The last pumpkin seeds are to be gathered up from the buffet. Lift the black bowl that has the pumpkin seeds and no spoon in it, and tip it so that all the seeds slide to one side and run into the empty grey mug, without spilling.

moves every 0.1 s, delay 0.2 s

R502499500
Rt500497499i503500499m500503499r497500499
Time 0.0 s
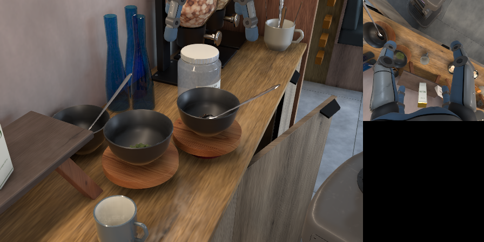C533 R505543386500600500431500428126t500427623i572500623m500572623r428500623e566519386

Rt500488494i513500494m500513494r487500494
Rt500477485i524500485m500524485r476500485
Rt500473479i527500479m500527479r473500479
Rt500480482i521500481m500521481r479500481
hold
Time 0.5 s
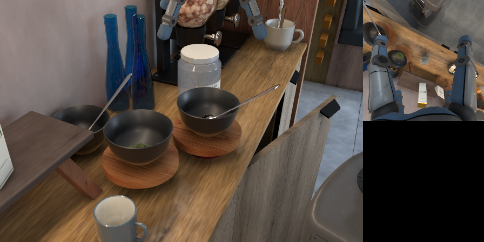C533 R506543386500600500431500428126t500406610i593500611m500593611r407500611e566519386

hold
hold
R501499501i500500501m500500501r500500501
R500502502500504500500t500504504i495500505m500495505r505500505
R499506504500508500500i495500505m500495505r505500505
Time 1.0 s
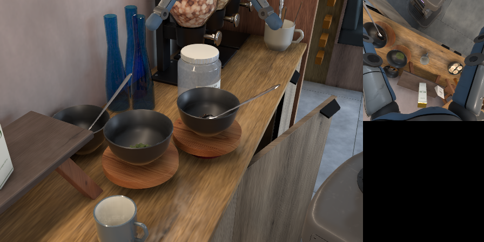C533 R506543386500600500431500428126t500396600i604500600m500604600r396500600e566519386

R497513508500512500500t500503503
R493521513500516500500t500499499
R488532520500519501500
R484542526500521501500t500499499
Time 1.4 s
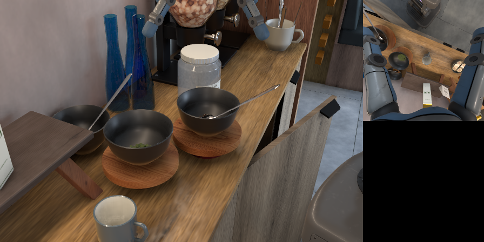C533 R504548388501600500421500438126t500401605i598500606m500598606r402500606e566519387

R483546529500523500500t500501501i499500501m500499501r501500501
R482546530500524500500i495500504m500495504r505500504
R482545530500524500500t500501500i501500500m500501500r499500500
R482542529501524501500i498500502m500498502r502500502
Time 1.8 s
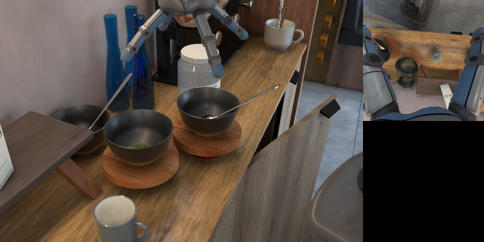C533 R497566399501600499406500467126t500400604i598500607m500598607r402500607e563521391

R482540529501524501500t500501500i502500498m500502498r498500498
R483538528500524501500t500502501
R483536528500524500500t500501500i502500498m500502498r498500498
R483534528501524500500
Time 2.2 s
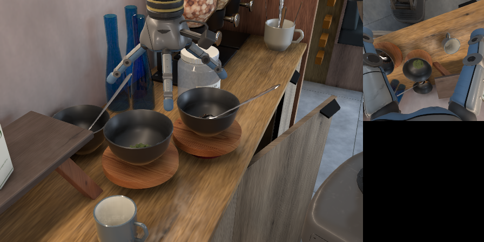C533 R488585412500600500400500503126t500401605i597500608m500597608r403500608e554528397

R484532527501524501500
R484530526500524501500
R485527526500520501500
R486524524500515501500
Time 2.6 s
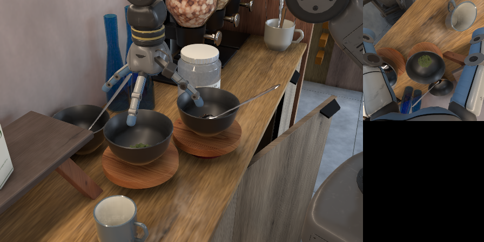C533 R480601424500600500408500539126t500403606i598500606m500598606r402500606e544540404

R489517519501509500500
R493511513501504500500
R497505506
hold
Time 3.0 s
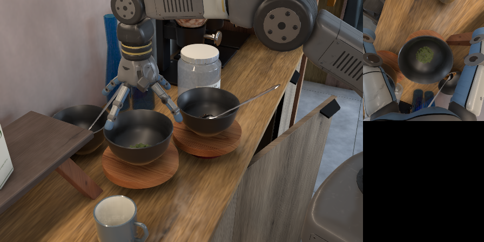C533 R474611434501600500418501557126t500403606i598500606m500598606r402500606e538553409

hold
hold
hold
R502498501
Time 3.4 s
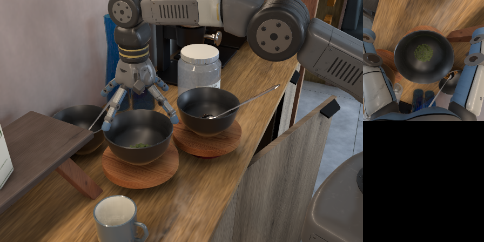C533 R474612435500600500418500557126t500403606i598500606m500598606r402500606e537554409

R502497501
R502497500
hold
hold
hold
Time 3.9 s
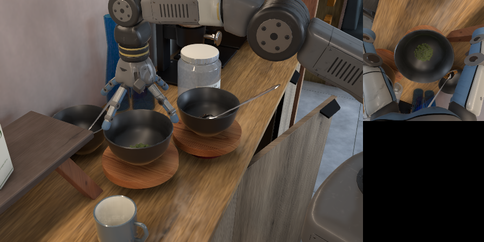C533 R474611435500600500418500557126t500403606i598500606m500598606r402500606e538554409

R502507500
R501515500
R501521501
R501523501
R501521501
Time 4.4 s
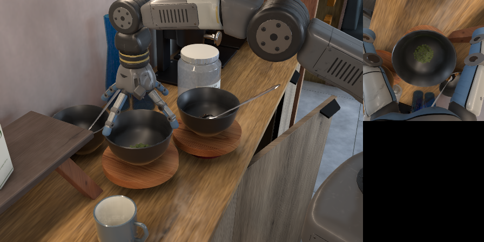C533 R473617435500600500418500557126t500403606i598500606m500598606r402500606e537555409

R501516500
R501510500
R502506500
R502502500
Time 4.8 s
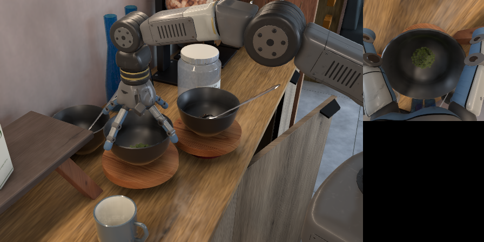C533 R473625435500600500418500557126t500403606i598500606m500598606r402500606e536557410

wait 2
Rt500511509i487500509m500487509r513500509
Rt500512509
Ri488500508m500488508r512500508
Rt500511507i490500506m500490506r510500506
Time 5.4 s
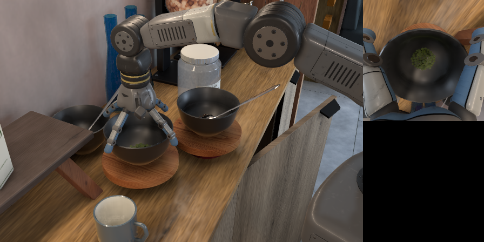C533 R473626435500600500418500557126t500408611i592500611m500592611r408500611e536557410

Rt500512508i488500508m500488508r512500508
Rt500510507i491500506m500501500r501500501
Rt500502501i493500504m500492504r508500504
Rt500514504i474500508m500471509r527500509
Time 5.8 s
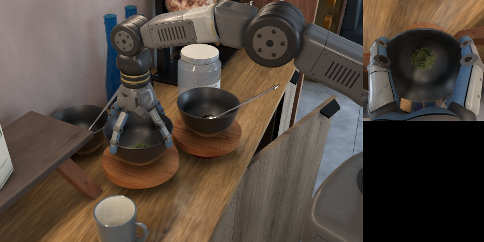C533 R473625435500600500418500557126t500419619i583500617m500584617r416500617e536557410

Rt500526507i455500509m500451511r547500510
Rt500530507i450500507m500447508r552500508
Rt500529507
hold
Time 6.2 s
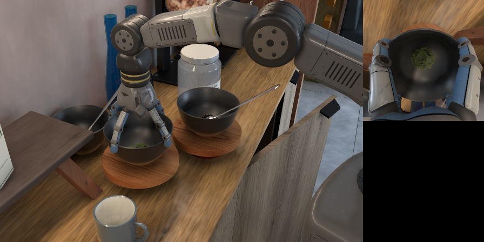C533 R473625435500600500418500557126t500422619i580500618m500582617r419500618e536557410

Ri452501507r550501508
Ri452501507r550501508
hold
hold
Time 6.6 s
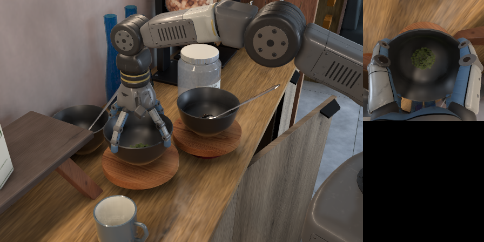C533 R473625435500600501418500557126t500422619i579500618m500581617r419500618e536557409

hold
hold
hold
hold
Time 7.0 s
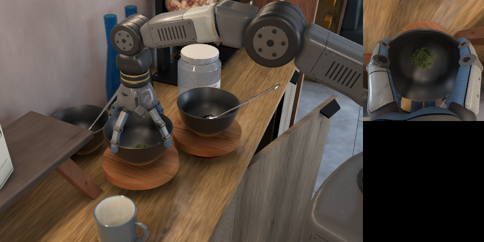C533 R473625435500600501418500557126t500422619i579500618m500581617r419500618e536557409

hold
Ri453501507m499449508r550501508
Ri453501507m499449508r550501508
Ri453501507m499449508r550501508
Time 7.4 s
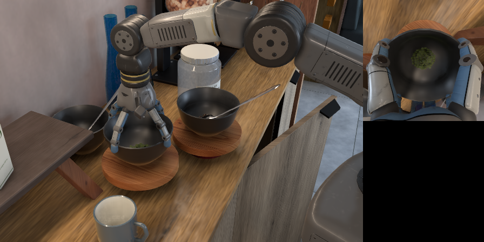C533 R473625435500600501418500557126t500422619i579500618m500581617r419500618e536557409

Ri453501507m499449508r550501508
Ri453501507m499449508r550501508
Ri453502507m499449508r550502508
R502496500i453502507m499448508r550502508
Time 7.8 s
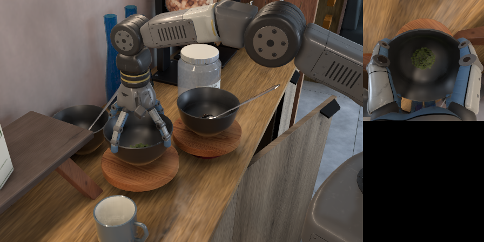C533 R473625435500600501418500557126t500422619i579500618m500581617r419500618e536557409

R503490499499500500500i453502507m499448508r550502508
R506481492496503500500i453502507m499448508r550502508
R509475483493507500500i453502507m499448508r550502508
R508474478488511499500i453502507m499448508r550502508
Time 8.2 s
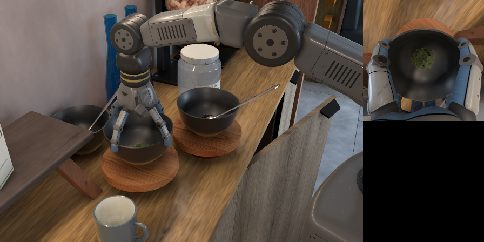C533 R474623434500600499418501557126t500422619i579500618m500581617r419500618e537554409

R505479476483514499500i453502507m498448508r550502508
R503484476481516500500i453502507m498448508r550502508
R501486475480517501500i453502507m498448508r550502508
R500486473480517502500i453502507m498448508r550502508
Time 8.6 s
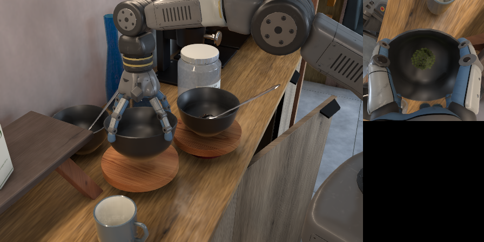C533 R476614424500598479430514570126t500422619i579500618m500581617r419500618e540550410

R499487471481517504500i453502507m498448508r550502508
R497488470481517505500i453502507m498448508r550502508
R496489470481517506500i453502507m498448508r550502508
R495491469481517508500i453502507m498448507r551502507
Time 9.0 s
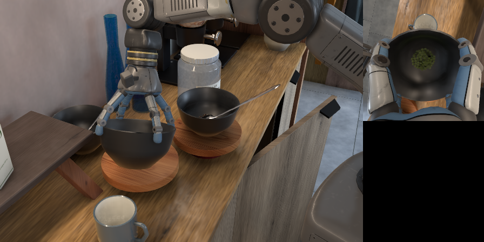C533 R474610412487588454448534579126t500422619i579500618m500581617r419500618e544544410

R493492469482517509500i453502507m498448507r551502507
R492494470483516510500t499528507i453502507m498448508r551502508
R491495470483517511500i453503507m498448507r551503507
R490497471484517512500i453503507m498447507r551503507
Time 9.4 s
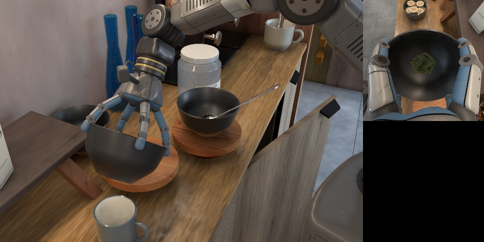C533 R470606398464570438464550578126t500422619i579500618m500581617r419500618e548536407

R490499472485517513500i453503507m498447507r551503507
R490501476487515512500i453503507m498447507r551503507
R490503480489514512500i454503507m498447507r551503507
R490504482491511511500i454503507m498447507r551503507
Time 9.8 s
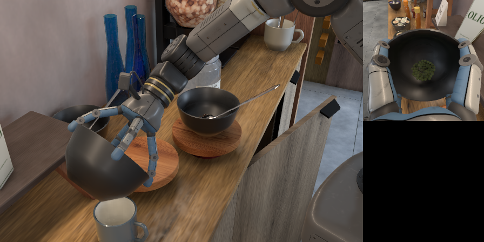C533 R465606385438547437474563573126t500422619i579500618m500581617r419500618e549534402

R489505484493509509500i454503507m497447507r551503507
R490505487496507506500i454503507m497447507r551503507
R493504490498504503500i454503507m497447507r551503507
R497501495i454503507m497447507r551503507
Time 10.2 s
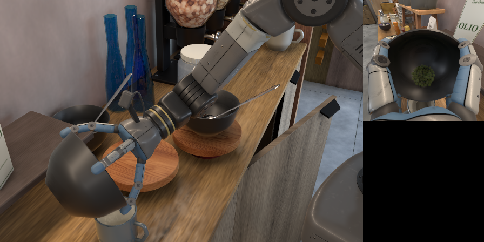C533 R459608378423530444476568570126t500422619i579500618m500581617r419500618e545537399

Ri454503507m497447507r551503507
Ri454503507m497447507r551503507
Ri454503507m497447507r551503507
Ri454503507m497447507r551503507
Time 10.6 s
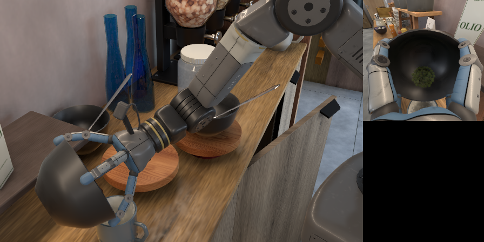C533 R457610376421529446477568570126t500422619i579500618m500581617r419500618e544538398

Ri454503507m497446507r551503507
Ri454503507m497446507r551503507
Rt499528506i454503507m497446507r551503507
Rt499528506i454503507m497446507r551503507
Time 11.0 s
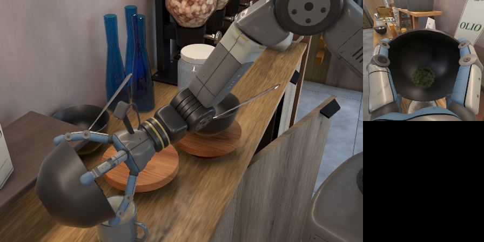C533 R457610376421529446477568570126t500422619i579500618m500581617r419500618e544538398

Rt499527506i454503507m497446507r551503507
R501498500499500501500t499527507i454503507m497446507r551503507
Rt499527507i455503507m497446507r551503507
Rt499527507i455503507m497446507r551503507
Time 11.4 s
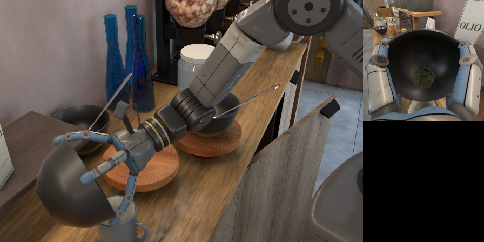C533 R457610376421529445477568570126t500422619i579500618m500581617r419500618e543539398

Rt499527507i455503507m497446507r551503507
Rt499527507i455503507m497446507r551503507
R503498500500500501500t499527507i455504507m497446507r551503507
R504499501498500504500t499527507i455504507m497446507r551503507
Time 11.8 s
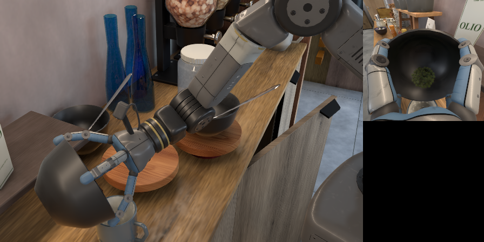C533 R457610376421528445476568569126t500422619i579500618m500581617r419500618e543539398

R506500503496500507500t499527507i455504507m497446507r551504507
R509502505494500509500t499527507i455504507m497446507r551504507
R511503506492500510500t499527507i455504507m497446507r551504507
R511503506492500511500t499527507i455504507m497446507r551504507
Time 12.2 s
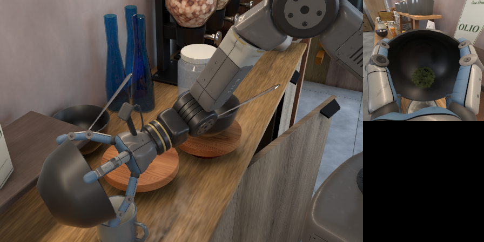C533 R458610377420521444472569567126t500422619i579500618m500581617r419500618e542542400

R510502505493500511500t499527507i455504507m497446507r551504507
R508501504493500510500t499527507i455504507m496446507r551504507
R507500504494500509500t499527507i456504507m496446507r551504507
R507500504494500508500t499527507i456504507m496446507r551504507
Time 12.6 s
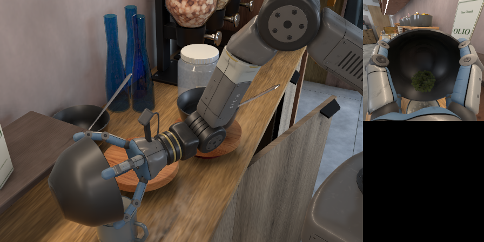C533 R462612379418502443461571559126t500422619i579500618m500581617r419500618e538549403

R507500503495500508500t499527507i456504507m496446507r551504507
R506500503495500507500t499527507i456504508m496445507r551504507
R506500503495500507500t499527507i456504508m496445507r551504507
R506499503495500507500t499527507i456504508m496445507r551504507
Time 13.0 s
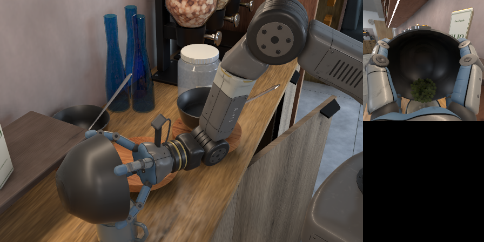C533 R465612380418488444453570553126t500422619i579500618m500581617r419500618e535555405

R506499503495500507500t499527507i456504508m496445507r551504507
R506500503495500508500t499527507i456504508m496445507r551504507
R506500503495500508500t499527507i456504508m496445507r551504507
R506500503495500507500t499527507i456504508m496445507r551504507
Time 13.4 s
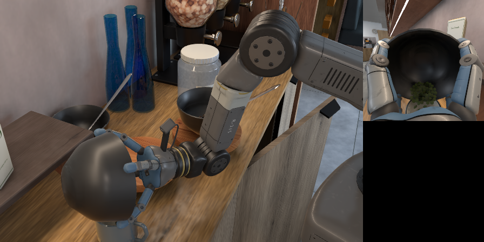C533 R466612382420476445446569548126t500422619i579500618m500581617r419500618e533562406

R506499503495499507500t499527507i456504508m496445507r551504507
R505499503496500506500t499527507i456504508m496445507r551504507
R504499502497500504500t499527507i456504508m496445507r551504507
Rt499527507i456504508m496445507r551504507
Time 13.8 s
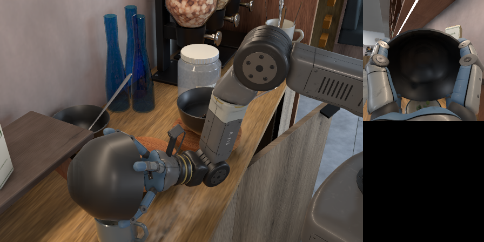C533 R468613383424464447439566543126t500422619i579500618m500581617r419500618e532568407

R502499500499500501500t499527507i456504508m496445507r551504507
Rt499527507i456504508m496445507r551504507
R501498500500500501500t499527507i456504508m496445507r551504507
R501497500t499527507i456504508m496445507r551504507
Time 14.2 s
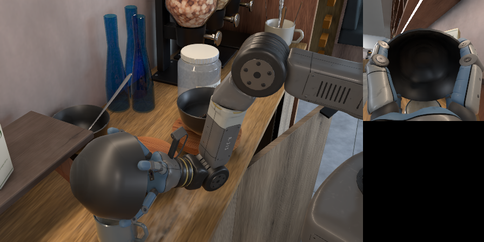C533 R469613384424461448437565542126t500422619i579500618m500581617r419500618e532570407

R503495500t499527507i457504508m496445507r551504507
R509488502500499499500t499527507i457504508m496445507r551504507
R514480505502498497500t499526507i457504508m496445507r551504507
R519473509506494493500t499526507i457504508m496445507r551504507
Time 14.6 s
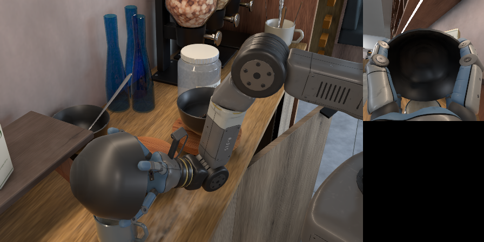C533 R470612384424461447437565542126t500422619i579500618m500581617r419500618e532567408

R521472512510491489500t499526507i457504508m496445507r551504507
R519476514513488486500t499527507i457504508m496445507r551504507
R516481514515487484500t499526507i457504508m496445507r551504507
R513486515516487485500t499526507i457504508m496445507r551504507
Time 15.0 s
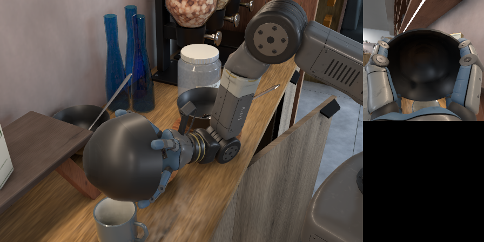C533 R477603388426478437442569543126t500422619i579500618m500581617r419500618e543548414

R511489516517487485500t499526507i457504508m496445507r551504507
R510493518517487486500t499526507i457504508m496445507r552504507
R508495518518487488500t499526507i457504508m496445507r551504507
R506498519519487489500t499526507i457504508m496445507r551504507
